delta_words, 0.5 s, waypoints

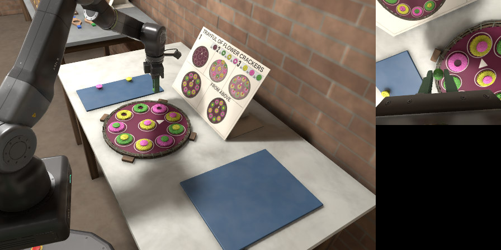R -101 654 1037, 0 100 1, 25 1 -97, 24. Base. Camera 739, 3 63 77, 100 -4 0

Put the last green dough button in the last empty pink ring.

R right 18 down 25 near 55 tipaway 0 close 1 B500500500
